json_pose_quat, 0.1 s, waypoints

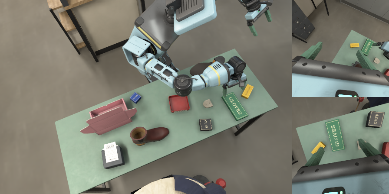R 620 -65 186, 30 -18 -94, -50 -87 1, 110. L 554 250 409, 67 1 -74, -15 -98 -14, 110. Base. Camera 640 -754 1376, -33 26 -91, 78 62 -10
{"right": {"position": [0.620, -0.065, 0.186], "rotation": [0.048, 0.952, -0.252, 0.168], "gripper": 0.110}, "left": {"position": [0.554, 0.250, 0.409], "rotation": [0.041, -0.929, 0.095, -0.355], "gripper": 0.110}, "base": [0.000, 0.000, 0.000]}

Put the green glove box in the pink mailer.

{"right": {"position": [0.641, -0.056, 0.137], "rotation": [0.045, 0.953, -0.246, 0.172]}, "left": {"position": [0.554, 0.250, 0.408]}}
